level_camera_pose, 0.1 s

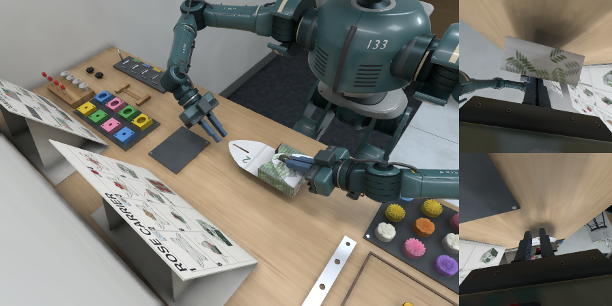R -87 611 591, 56 69 -46, 64 -1 77, 17. L 100 562 438, -72 37 59, -63 1 -77, 3. Base. Camera 659, -7 76 65, 100 9 0
R478653398556569454564499577017 L525640359428537559437501423003 B500500500

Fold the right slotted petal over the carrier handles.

R482656396 L525640359428537559436501423000
